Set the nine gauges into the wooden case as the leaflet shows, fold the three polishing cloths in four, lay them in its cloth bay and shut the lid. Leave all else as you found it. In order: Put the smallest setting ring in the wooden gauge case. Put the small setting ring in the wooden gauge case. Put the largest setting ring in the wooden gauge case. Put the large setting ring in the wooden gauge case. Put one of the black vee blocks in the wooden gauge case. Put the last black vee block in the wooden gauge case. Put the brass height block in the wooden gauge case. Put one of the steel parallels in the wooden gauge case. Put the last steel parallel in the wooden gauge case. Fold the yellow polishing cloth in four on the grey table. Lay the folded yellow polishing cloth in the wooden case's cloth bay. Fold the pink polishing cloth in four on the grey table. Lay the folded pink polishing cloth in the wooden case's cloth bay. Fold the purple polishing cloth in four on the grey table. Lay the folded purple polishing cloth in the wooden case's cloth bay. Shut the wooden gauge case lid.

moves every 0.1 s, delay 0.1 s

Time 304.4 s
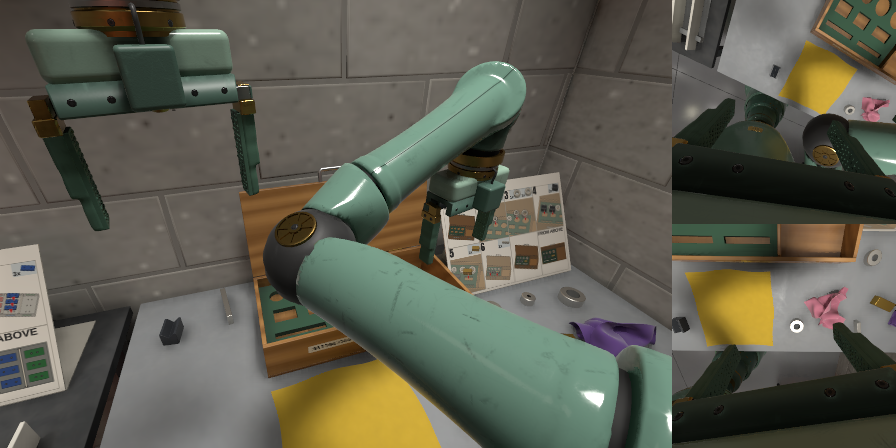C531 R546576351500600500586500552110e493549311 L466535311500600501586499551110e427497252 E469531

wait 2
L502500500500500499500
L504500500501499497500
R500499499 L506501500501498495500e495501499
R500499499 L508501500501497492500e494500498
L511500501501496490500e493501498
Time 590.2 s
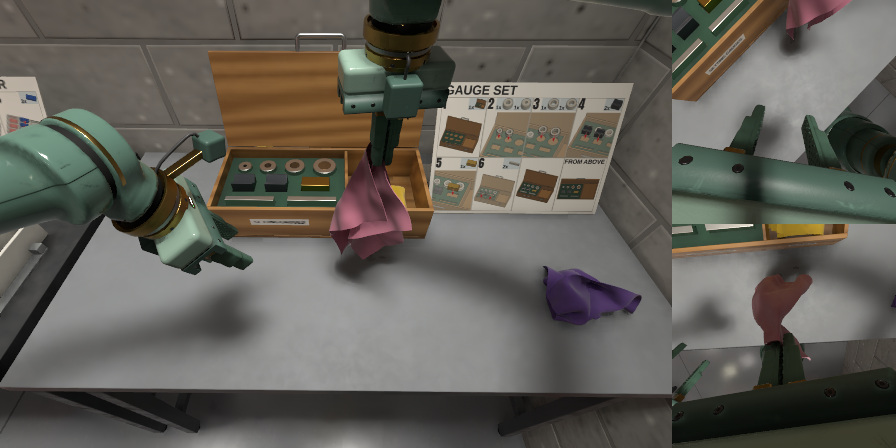C550 R514570330500600500600500509002e581514299 L468592315536588530552508415045e381560278 E500550

R506498501500520500500 L520486501505497494500
R507498501500520500500 L519486501505497493500
R506498501500519500500 L519487501504497493500
R507498502500520500500 L519488502504497493500
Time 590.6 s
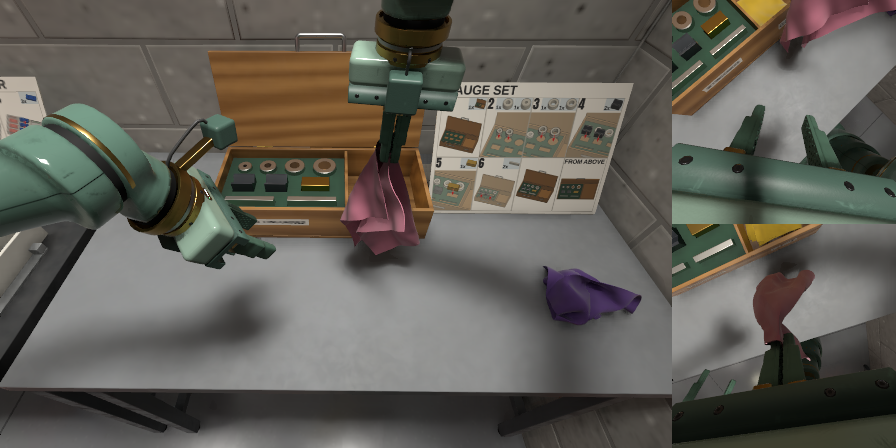C550 R517569331500600500598500481002e582511297 L476586315542583537557508418045e385561282 E500550

R507498502500520500500e505497497 L520489502505497494500
R507498502500520501500e505497497 L520491502503498496500
R507498501500519500500 L519494501
R507497501500520500500 L519496502
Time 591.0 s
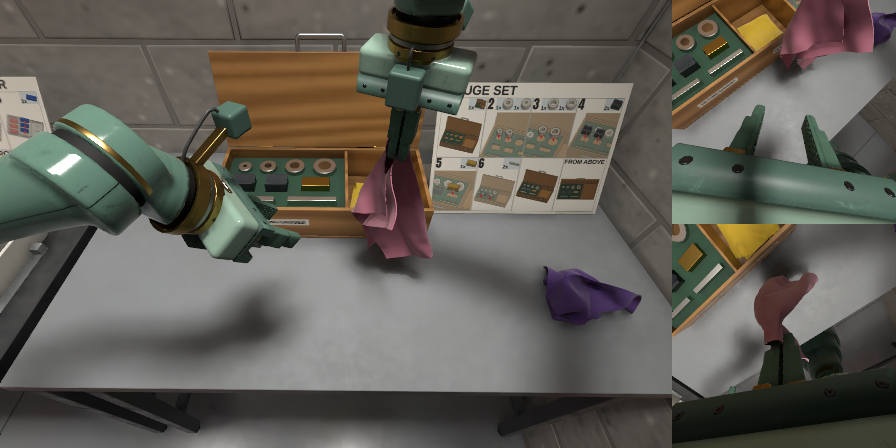C550 R520568332500600500587500450002e584509296 L485582316546578542560507421045e391561287 E500550

R506498501500519500500 L519496502
R506498502500519500500 L520497502
R506498502500520500500 L520497502
R507498502500520500500 L520498503
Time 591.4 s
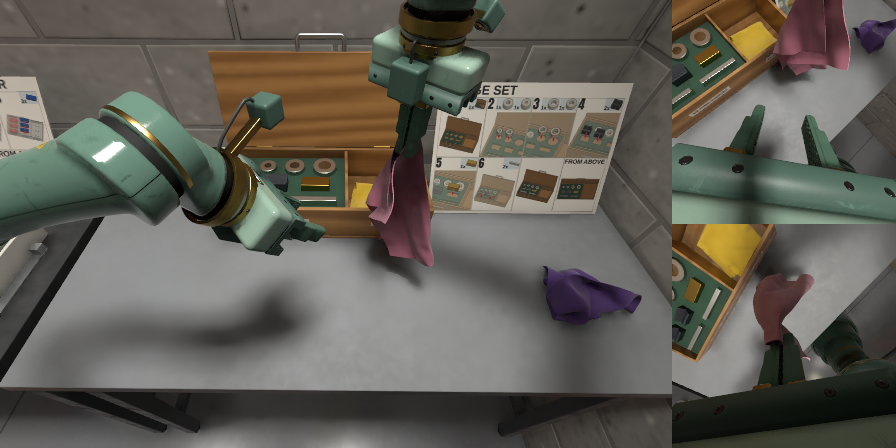C550 R523568333500600500572500431002e585505294 L492581317546578542560507421045e399561293 E500550

R507498501500520500500 L520498503
R507498501500520501500 L520497502e521502510
R507498501500520500500 L519497502
R506498501499519500500 L519498502
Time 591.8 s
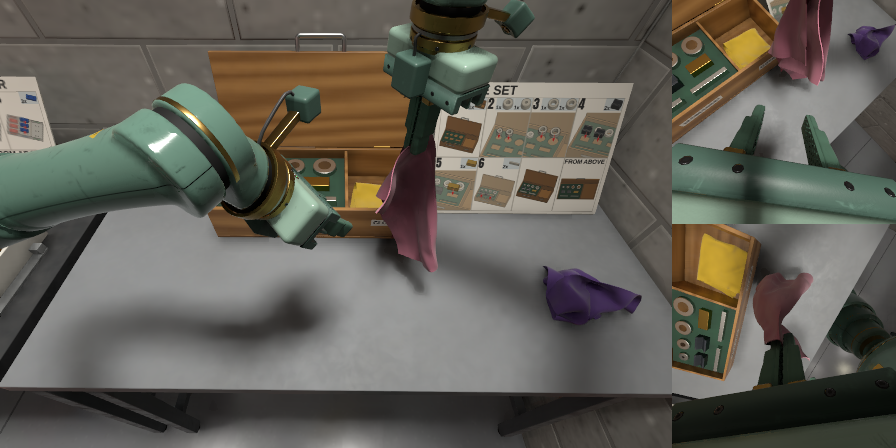C550 R526568333500600500549501413002e586503292 L501580319546578542560507421045e407561298 E500550

R505498501499518500500 L518498502
R504498501500511500500 L512498501
R502499500
R500499499500501500500
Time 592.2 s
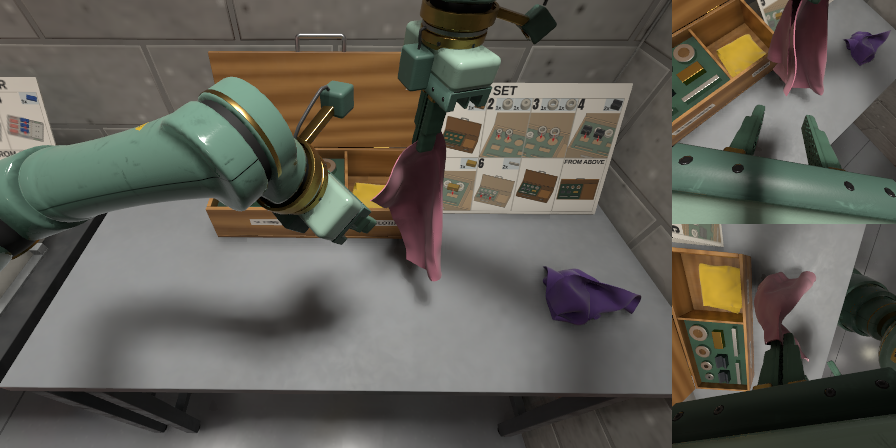C550 R528567334500600500530500405002e586501291 L507580319546578542560507421045e413560300 E500550

hold
hold
R500500500
hold
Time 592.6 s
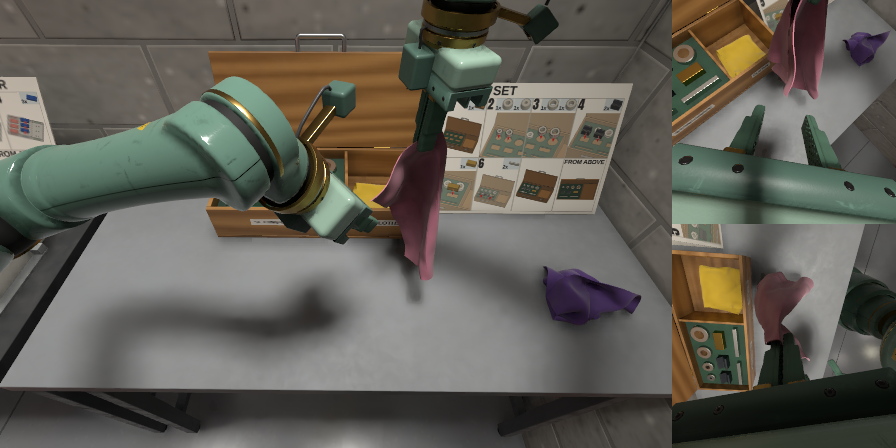C550 R528567334500600500530500405002e586501291 L507579319546578542560507421045e413561300 E500550

hold
hold
hold
hold
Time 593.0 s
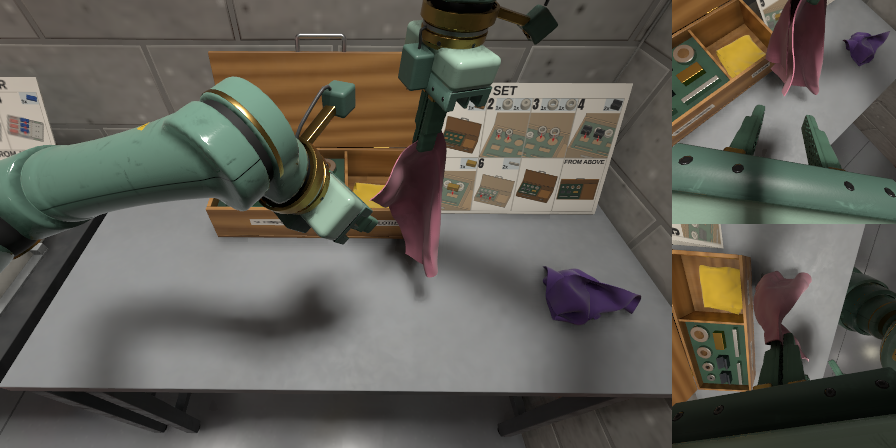C550 R528567334500600500530500405002e586501291 L507579319546578542560507421045e413561300 E500550

hold
hold
hold
hold
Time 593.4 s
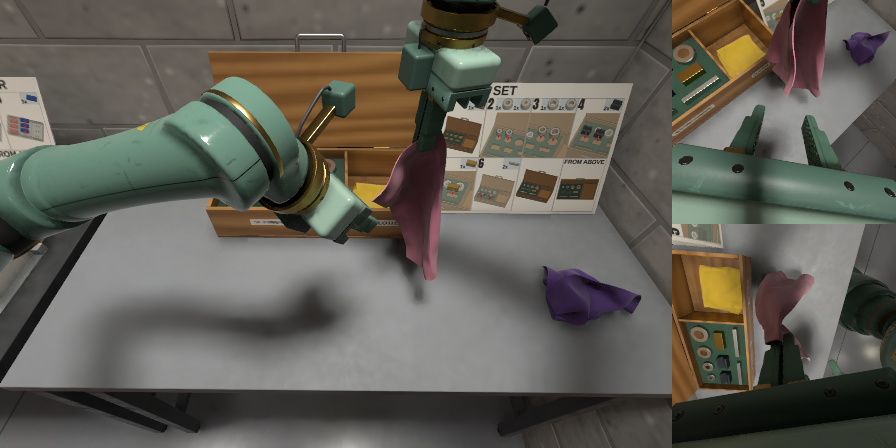C550 R528567334500600500530500405002e586501291 L507579319546578542560507421045e413561300 E500550

hold
hold
hold
hold
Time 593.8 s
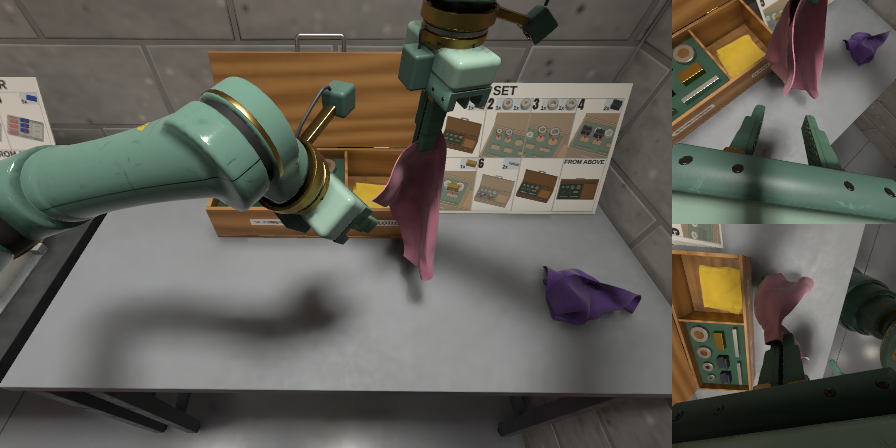C550 R528567334500600500530500405002e586501291 L507579319546578542560507421045e412561300 E500550

hold
hold
hold
hold
